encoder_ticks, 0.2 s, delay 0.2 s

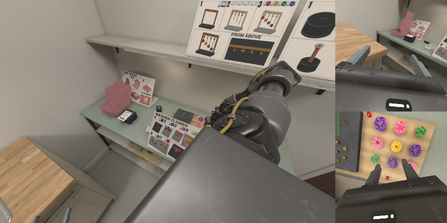R joints 49 96 -112 104 -15 -24 -40, 226 -682 128, 21 -27 -94, -78 -62 0, 58. L joints 15 51 -75 93 38 13 -136, 489 255 162, 82 -58 -7, -58 -81 -5, 110. Torso joints 944. Base. Head -48 45. Camera 105 -61 823, 47 -52 -71, -74 -67 0
2610,3137,773,3226,1880,1772,1589,58,2216,2629,1196,3110,2475,2199,504,110,944,0,0,2048,1502,2560

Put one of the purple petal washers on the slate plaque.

2605,3124,767,3216,1891,1770,1595,58,2216,2629,1196,3109,2475,2199,504,110,944,0,0,2048,1502,2560
